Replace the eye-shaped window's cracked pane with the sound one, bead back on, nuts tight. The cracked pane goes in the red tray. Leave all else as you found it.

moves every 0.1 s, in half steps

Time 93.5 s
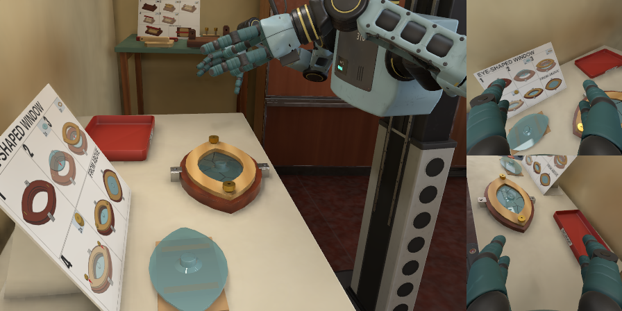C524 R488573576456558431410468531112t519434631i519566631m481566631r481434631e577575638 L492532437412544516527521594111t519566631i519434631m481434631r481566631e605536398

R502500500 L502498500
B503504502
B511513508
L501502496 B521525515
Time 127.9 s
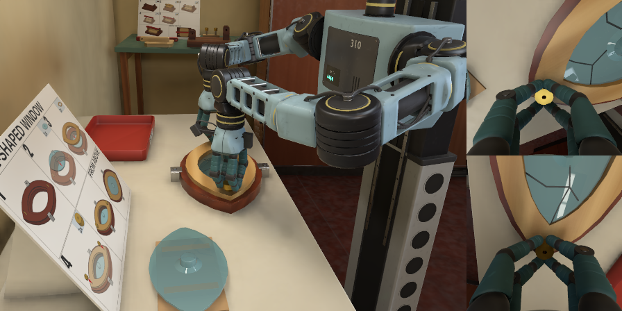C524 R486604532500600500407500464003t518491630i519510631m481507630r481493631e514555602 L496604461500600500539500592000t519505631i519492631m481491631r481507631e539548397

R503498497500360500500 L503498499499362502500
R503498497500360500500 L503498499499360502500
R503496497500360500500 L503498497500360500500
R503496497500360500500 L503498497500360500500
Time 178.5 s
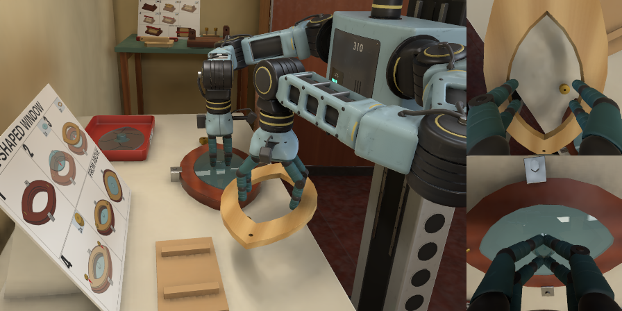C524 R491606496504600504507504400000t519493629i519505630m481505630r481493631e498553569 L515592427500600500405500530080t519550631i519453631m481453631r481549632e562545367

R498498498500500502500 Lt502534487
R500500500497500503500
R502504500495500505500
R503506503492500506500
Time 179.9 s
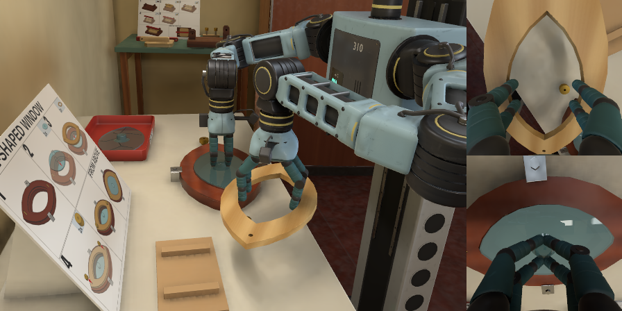C524 R491606496500600500507500400000t519493630i519504630m481505630r481493631e500553572 L515592427500600500405500530080t519550631i519453631m481453631r481549632e562545367

R501480504507500495500
R502482502508500494500
hold
hold
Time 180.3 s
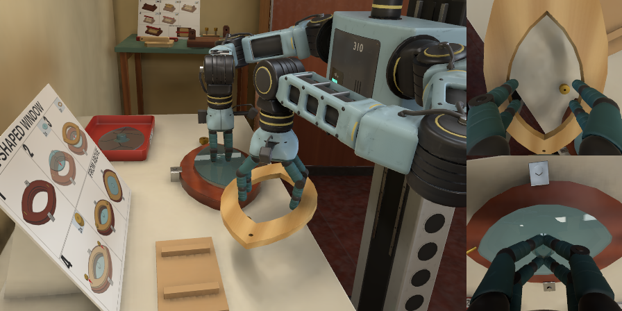C524 R491604497504600504507504400000t519493630i519504630m481505630r481493631e499552570 L515592427500600500405500530080t519550631i519453631m481453631r481549632e562545367

R502496502
hold
hold
R502504502500502500500
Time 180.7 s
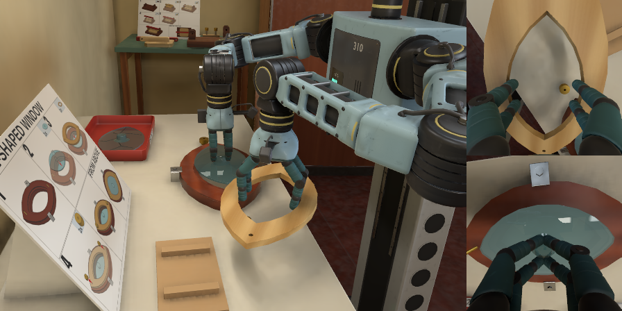C524 R491603497504600504507504400000t519493630i519504630m481505630r481493631e499552570 L515592427500600500405500530080t519550631i519453631m481453631r481549632e562545367

R501510504500504500500
R501514504
R502512502
R502508498
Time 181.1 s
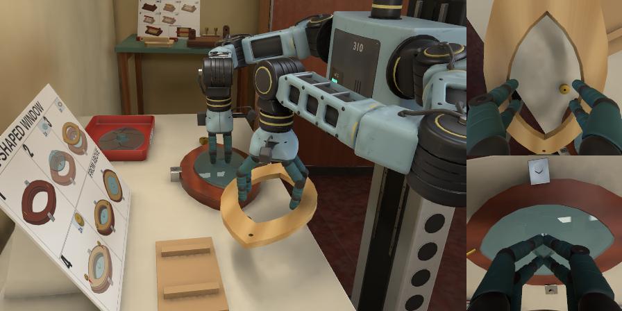C524 R491606497504600504505504400000t519493630i519504630m481505630r481493631e499553571 L515592427500600500405500530080t519550631i519453631m481453631r481549632e562545367

R501504494
R502500492
R500498492
R499498494
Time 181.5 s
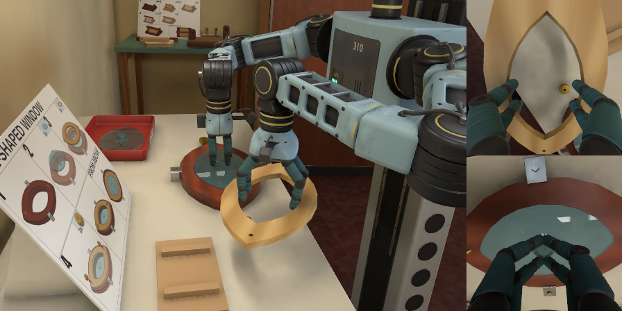C524 R491606496504600504505504400000t519493630i519504630m481505630r481493631e499553569 L515592427500600500405500530080t519550631i519453631m481453631r481549632e562545367

R498498498
R500500500497500503500
R502502502495500505500
R503506505492500506500
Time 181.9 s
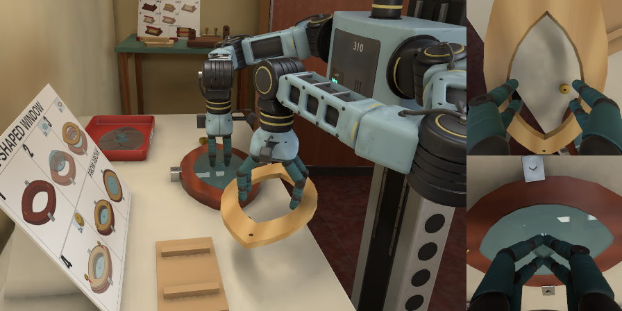C524 R491607496503600503505503400000t519493630i519504630m481505630r481493631e499554570 L515592427500600500405500530080t519550631i519453631m481453631r481549632e562545367

R503506505492500506500
R503504505
R503502507
hold
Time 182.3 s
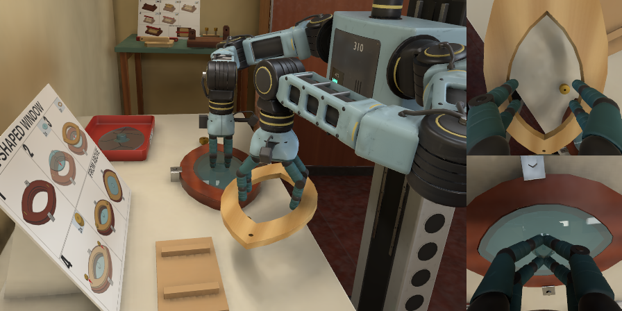C524 R491607496500600500505500400000t519493630i519504630m481505630r481494631e500554572 L515592427500600500405500530080t519550631i519453631m481453631r481549632e562545367

R503500505
hold
L501498502
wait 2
Rt499505498i500489494m500488494r500513493
Rt499497500i500500498m500500498r500502497
Rt500487501i500514500m500513500r500488499
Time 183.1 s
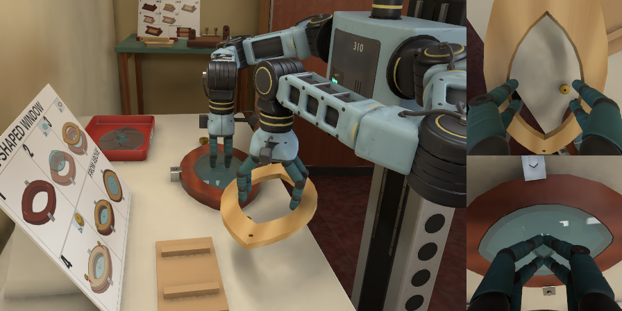C524 R491608496500600500505500400000t519493629i519505630m481505630r481494631e500554572 L515592427500600500405500530080t519550631i519453631m481453631r481549632e562545367

Rt500484502i500518501m500518501r500483501
R502500502t500484501i500519501m500518501r500482501
Rt500493501r500489501
R502500500t500498500i500505500m500504500r500496500
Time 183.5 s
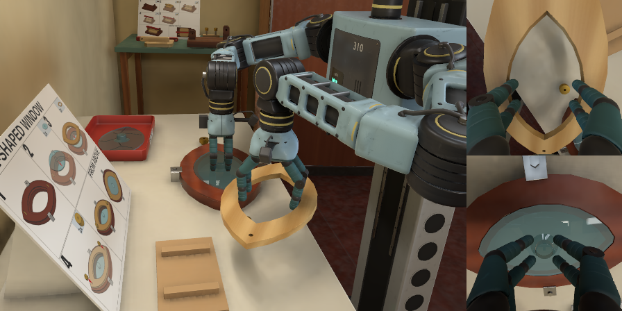C524 R491608497500600500505500400028t519477631i519521631m481521631r481478631e500554573 L515592427500600500405500530080t519550631i519453631m481453631r481549632e562545367

Rt500501500i500501500
R502492500i500499500
R502480500
R502470500 L500498510500498500500
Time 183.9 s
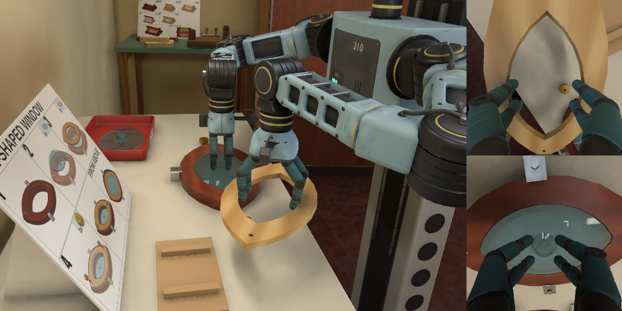C524 R491606496500600500505500400031t519477631i519524631m481523631r481476631e500554573 L515592427500600500405500530080t519550631i519453631m481453631r481549632e562545367

R502464500 L494500527500496500500
R502456502e493476496 L484500552500490500500
R502442502 L474500576500486500500
R494434519500494500500 L469500598500482500500
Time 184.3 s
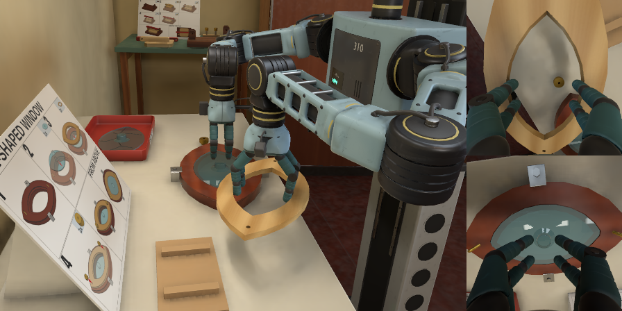C524 R491598496500600500505500400031t519477631i519524631m481523631r481476631e499550572 L512592436500600500403500524080t519550631i519453631m481453631r481550632e554547371

R482432543500484500500 L464500611500480502500t501534487
R470442575500470500500 L464502619500480502500
R461458600500460500500 L464502621502480502500
R455474615502454500500 L462502621502480502500
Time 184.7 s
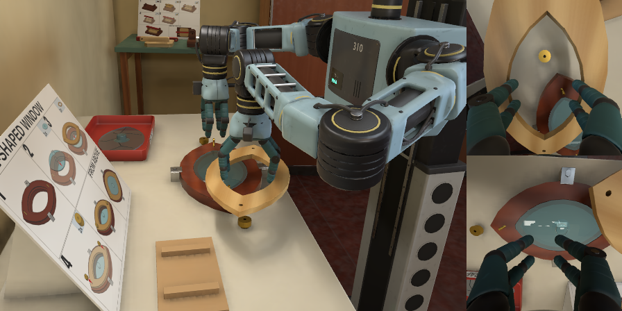C524 R485589509500600499523499403031t519477631i519524631m481523631r481476631e503545581 L505593455500600499401500512080t519550631i519453631m481453631r481550632e537550385

R452482620502452500500 L462500621501478502500
R449484622502452500500 L462502619501478502500
R449484622502450500500 L462502619501478502500
R450484620502452500500 L463502617502478500500
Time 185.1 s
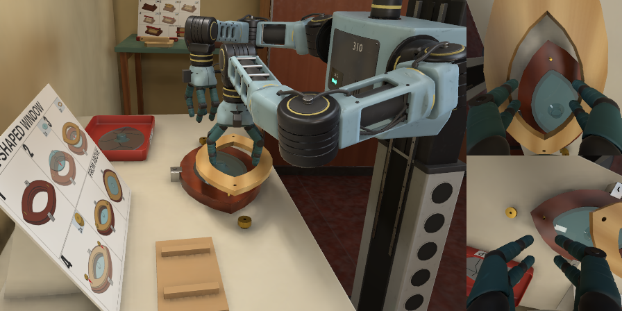C524 R476586530500600499550499413031t519477631i519524631m481523631r481476631e513542595 L498594476500600499400500499080t519550631i519453631m481453631r481550632e525550403

R453484616502452500500 L463502617501478502500
R458486601502458500500 L465508607501480502500
R467488579502466500500 L471518590501484502500
R480492551502478500500 L479528563501490502500
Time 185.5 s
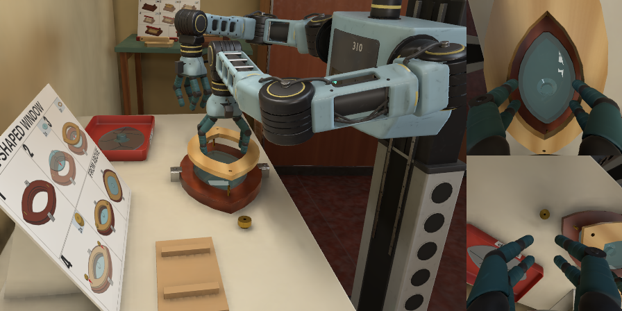C524 R469584547501600499569499427031t519477631i519524631m481523631r481476631e521539601 L492596494501600499401501487080t519550631i519453631m481453631r481550632e520550422

L490534533503494503500
R498496508 L497530512
hold
hold
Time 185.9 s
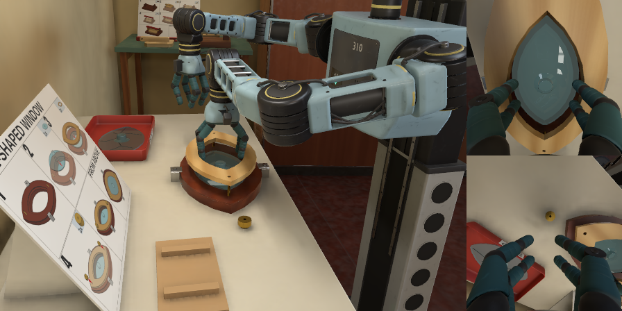C524 R468584549500600500571500429031t519477631i519524631m481523631r481476631e522539602 L491601497500600500401500485080t519550631i519453631m481453631r481550632e520551426

hold
hold
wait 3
R503498497
R503498495
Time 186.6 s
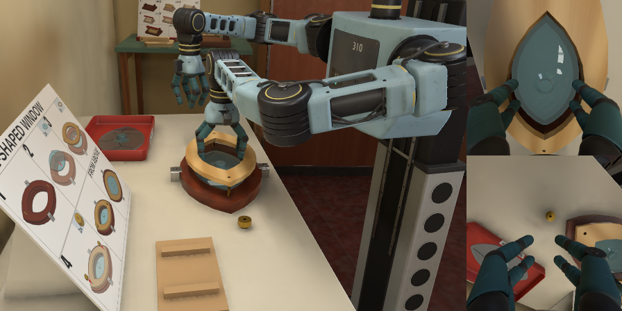C524 R468584549500600500571500429031t519477631i519524631m481523631r481476631e522539602 L491601497500600500401500485080t519550631i519453631m481453631r481550632e520552426

hold
hold
hold
L503498497
L501500494
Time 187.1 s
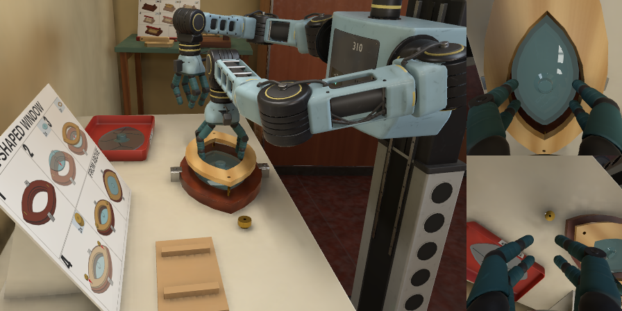C524 R468584549500600500571500429031t519477631i519524631m481523631r481476631e522539602 L491601497500600500401500485080t519550631i519453631m481453631r481550632e520552426

L501502494
L503506497
L502508498
L502508498
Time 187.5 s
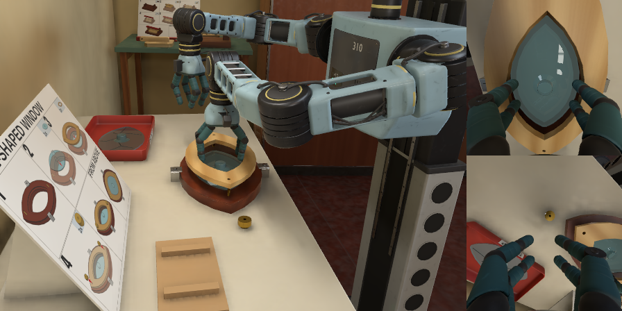C524 R468584549500600500571500429031t519477631i519524631m481523631r481476631e522539602 L491602496500600500401500485080t519550631i519453631m481453631r481550632e520552425

L502506498
L502506498
hold
hold
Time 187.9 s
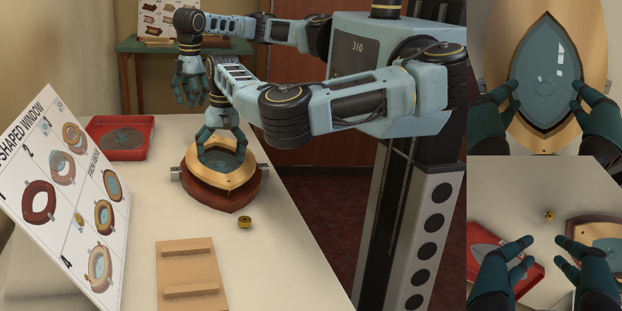C524 R468584549500600500571500429031t519477631i519524631m481523631r481476631e522539602 L491603496500600500401500485080t519550631i519453631m481453631r481550632e520553426

L502498498500500500500
hold
hold
L502508498
L502518498
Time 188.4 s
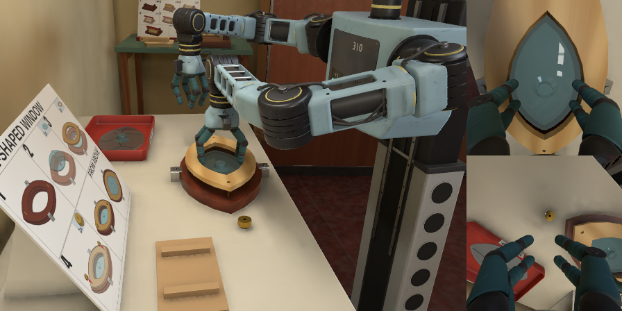C524 R468584549500600500571500429031t519477631i519524631m481523631r481476631e522539602 L491604496500600500401500485080t519550631i519453631m481453631r481550632e520553426

L502522498
L502522498
L502518498
L502514498
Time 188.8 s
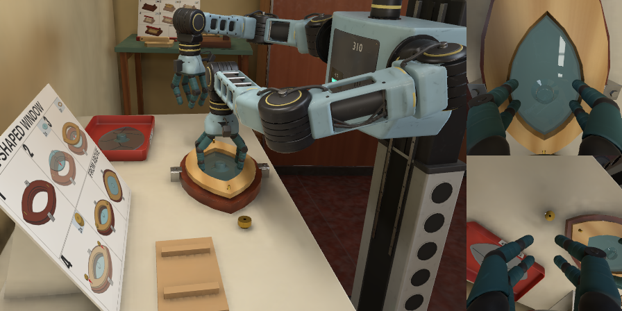C524 R468584549500600500571500429031t519477631i519524631m481523631r481476631e522539602 L491608496500600500401500485080t519550631i519453631m481453631r481550632e521554426

hold
Lm500454480
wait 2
R504500499 Lt500498499i500499499m500499499r500502498
R506502499 Lt500492500i500508500m500508500r500493500
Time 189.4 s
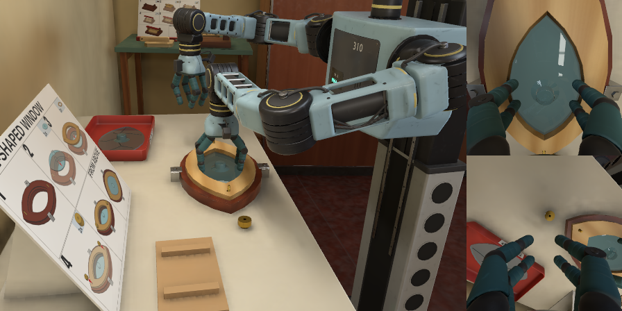C524 R468584549500600500571500429031t519477631i519524631m481523631r481476631e522539602 L491609496500600501401500485080t519550631i519454631m481453631r481550631e521555425

R508506502 L502500499t500490500i500510500m500510500r500490500
R508508502 L502498498t500488500i500512500m500512500r500487500
R510510500 L502492498t500488500i500512500m500512500r500488500
R510512500 L502482498t500488500i500512500m500512500r500488500
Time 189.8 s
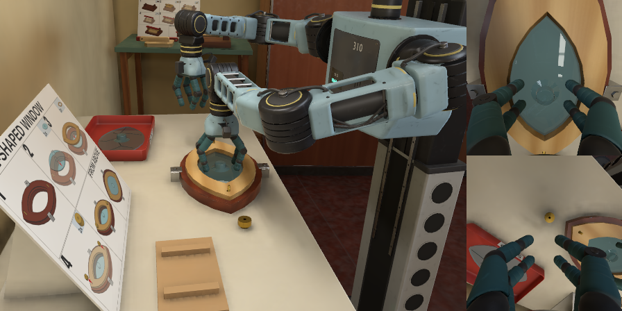C524 R469585549500600500571500429031t519477631i519524631m481523631r481476631e523539603 L491608496500600500401500485057t519538631i519464631m481464631r481538631e521555426

R512514501 L502468498t500488500i500512500m500512500r500488500
R516516504 L502456498t500489500i500506500m500505500r500488500
R518518504 L503442495t500495500i500505500m500505500r500495500
R518520504 L507432485500498500500t500496500i500504500m500504500r500495500
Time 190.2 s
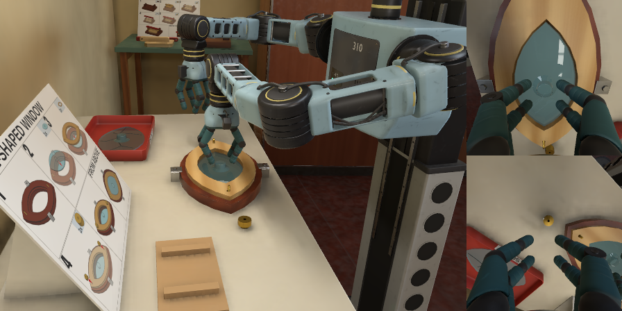C524 R471588550500600500571500429031t519477631i519524631m481523631r481476631e525539604 L491602496500600500401500485035t519525631i519473631m481473631r481526631e520552425

R518520504 L512440456500494500500t500493498i500512497m500513497r500489497
R519522504 L520458422500490500500t500480492i500531487m500531487r500470487
R518520502 L524480395500486500500t500501500i500500501m500501500r500499500
R518520502 L528498379499484498500t500506502i500493502m500492502
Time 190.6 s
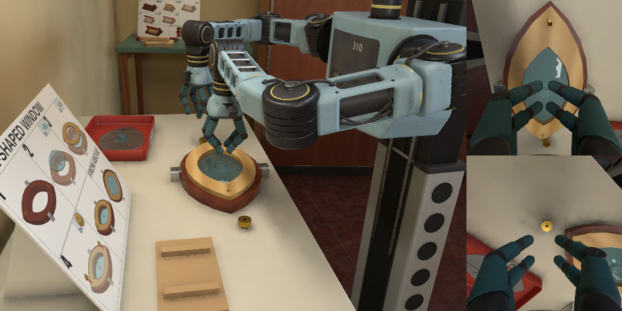C524 R474592551500600500571500429031t519477631i519524631m481523631r481476631e528539605 L494594486499600500402499481003t519512627i519493626m481493626r481508625e521549415

R516518504 L531508374498482498500
R515518506 L531512374499482498500i500491502
R513516505 L531512374498482498500
R512514503 L531514374498482498500
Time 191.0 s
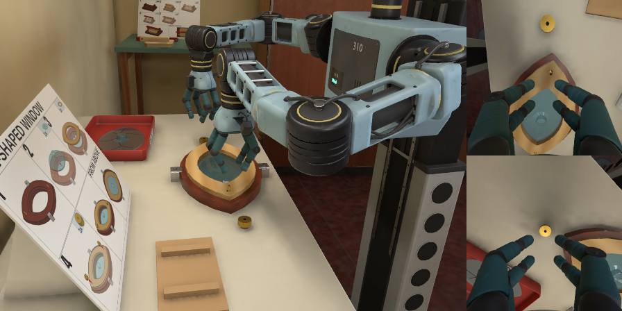C524 R476595551500600500571500429031t519477631i519524631m481523631r481476631e530539606 L498595465499600500404499470029t519523631i519478631m481477631r481522631e530551395

R510510500 L531512376498482498500
R510508500 L529512384498484500500
R508506500 L523510407498486500500
R506504501 L517506434
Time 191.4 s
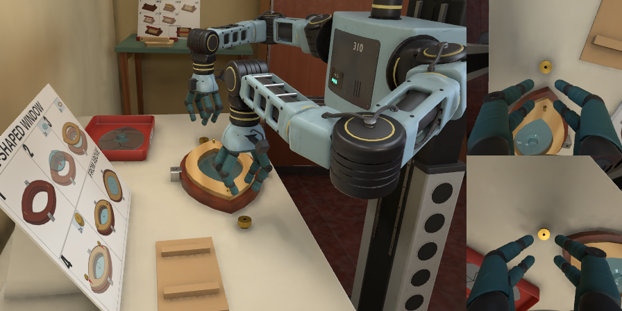C524 R478597552500600500571500429031t519477631i519524631m481523631r481476631e531539607 L503597445499600500408499461030t519523631i519477631m481477631r481523631e542551380

R504502501 L511504461500494498500
L507502479
hold
hold
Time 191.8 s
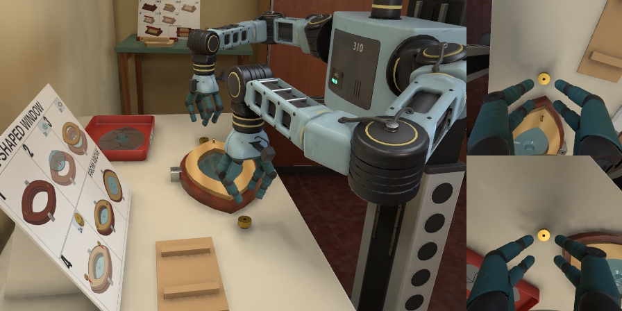C524 R478598552500600500571500429031t519477631i519524631m481523631r481476631e531539607 L504598440500600500409500459030t519523631i519477631m481477631r481523631e546551377

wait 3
R502500500
hold
hold
R502510500500486500500t500502499i500497499m500497499r500503499 L502510499500486500500t500496499i500506499m500505499r500495499
R502520500500470500500t500506499i500492498m500492498r500509498 L502522499500470500500t500486496i500521493m500521493r500479493
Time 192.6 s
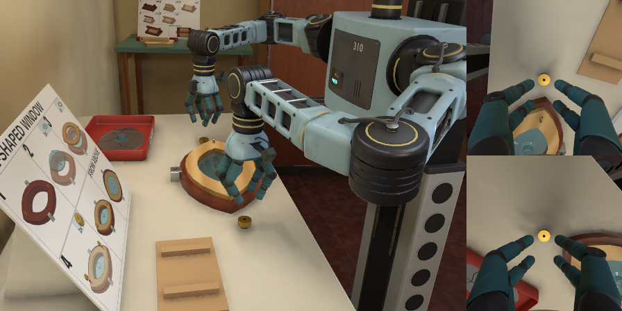C524 R478599552500600500574500432029t519478631i519523631m481522631r481477631e531539607 L504599440500600500411500455026t519521631i519479631m481479630r481521631e546551377

R502538500500448500500t500502500i500498500m500497500r500503500 L502538499500448500500t500494499i500510498m500509498r500491498
R502548498500434502500t500505499i500493498m500493498r500508498 L502550498500434502500t500484494i500523490m500523490r500477490
R502554498500430502500t500501500i500499500m500499500r500501500 L502554498500430502500t500507502i500490503m500490503r500510503
R502550498500434502500t500499501i500501501m500502501r500498501 L502550498500434500500m500489504r500512504
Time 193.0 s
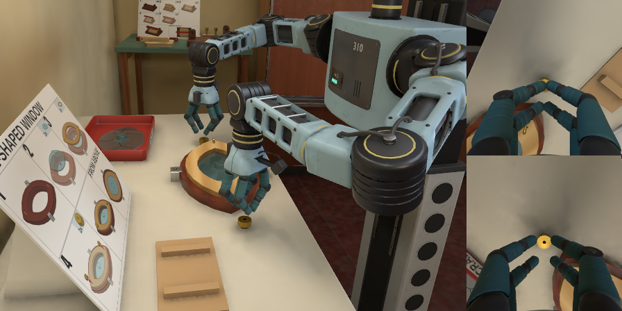C524 R478607552500600500593500463019t519482630i519517629m481517629r481483630e531541607 L504607440500600500433500426004t519513628i519492627m481490627r481509627e547555377

R502540498500448502500 L502542498500448500500
R502532498500460500500 L502532498500460500500
R502524500502472500500i500502501 L504526499500470500500m500497501
R502520500502478500500 L502522498500476502500
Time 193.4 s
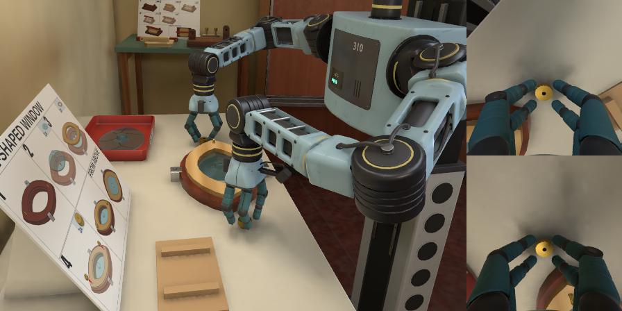C524 R478612552500600500599500485024t519480631i519520631m481520631r481480631e530542606 L504612440500600500451500413024t519521631i519480631m481480631r481520631e548558378

R502514500500486502500
R502506498500492502500
L502502500500498500500
hold
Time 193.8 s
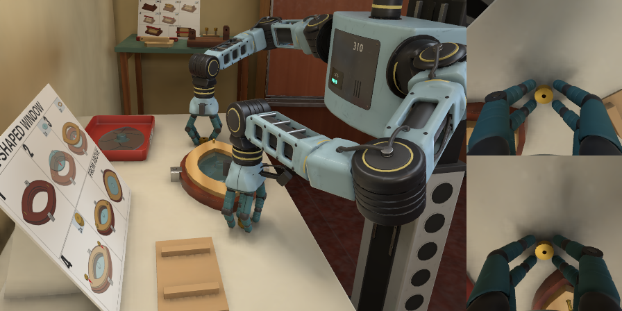C524 R478614552500600500600500492025t519480631i519521631m481520631r481480631e530543606 L504614440500600499457499410024t519521631i519480631m481480631r481520631e549559378

hold
hold
Rt500506500i500494500m500495500r500505500 L502498498t500496500i500504500m500505500r500495500
hold
Rt500506500r500505500 Lm500505500r500495500
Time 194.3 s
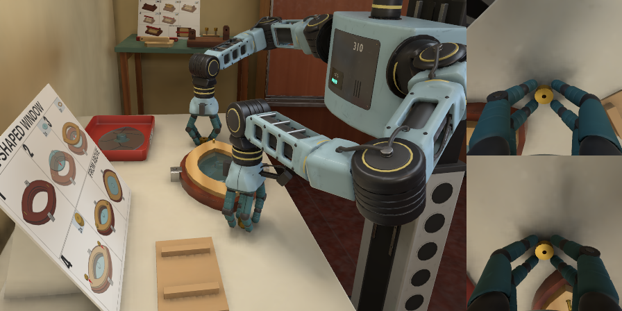C524 R478614552500600500600500492016t519484631i519516631m481517631r481484631e530543606 L504614440500600499457500410018t519517631i519483631m481483631r481517631e549559378

Rt500506500i500494500m500495500r500505500 Lt500496500i500504500m500505500r500495500
Rt500506500i500494500m500495500r500505500 Lt500496500i500504500m500505500r500495500
Rt500506500r500505500 Lt500496500i500504500m500505500r500495500
Rt500506500i500494500m500495500r500505500 Lt500496500i500504500m500505500r500495500
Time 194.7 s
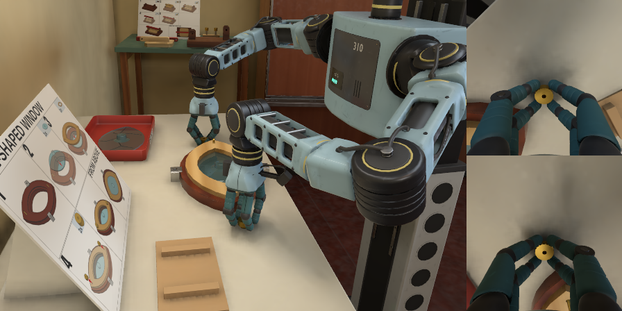C524 R478614552500600500600500492004t519491632i519511631m481512631r481489631e530543606 L504614440500600499457500410010t519513631i519487631m481489631r481512631e549559378

Rt500506500i500494500m500495500r500505500 Lt500496500i500504500m500505500r500495500
Rt500501500i500499500m500495500r500505500 Lt500496500i500504500m500505500r500495500
Rt500503498i500496498m500496498r500504498 Lt500500501i500502500m500505500r500495500
Rt500507496i500490495m500491495r500510495 Lt500499500i500503499m500503499r500497499
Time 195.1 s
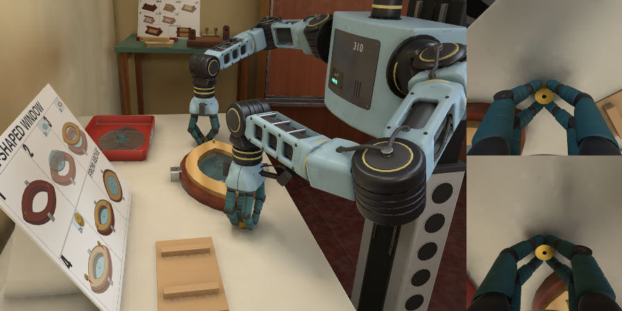C524 R478614552500600500600500492000t519493632i519509632m481510632r481491632e530543606 L504614440500600499457500410005t519511631i519489631m481492632r481508631e549559378

Rt500508496i500488494m500489494r500512494 Lt500493497i500510496m500510495r500490495
Rt500508497i500488495m500489495 Lt500491496i500513495m500513494r500488494
hold
R502490498t499507497 L502490498
